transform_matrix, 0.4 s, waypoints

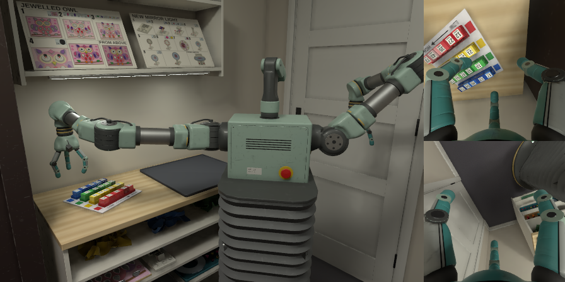R 347 -362 238, 0 0 -100, 0 100 0, 142, tips 0 -82 147, 71 41 147, -71 41 147. L -29 788 167, 0 0 -100, -95 30 0, 89, tips 0 53 147, 46 -26 147, -45 -26 147. Base. Camera -1050 -6 584, 95 19 -25, 20 -98 -1
right matrix: -1.000 0.000 -0.002 0.347 0.000 1.000 0.001 -0.362 0.002 0.001 -1.000 0.238; gripper: 0.142; thumb: 0.000 -0.082 0.147; index: 0.071 0.041 0.147; middle: -0.071 0.041 0.147
left matrix: -0.304 -0.953 0.003 -0.029 -0.953 0.304 -0.003 0.788 0.002 -0.004 -1.000 0.167; gripper: 0.089; thumb: 0.000 0.053 0.147; index: 0.046 -0.026 0.147; middle: -0.045 -0.026 0.147
base: 0.000 0.000 0.000

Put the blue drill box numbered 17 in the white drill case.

done
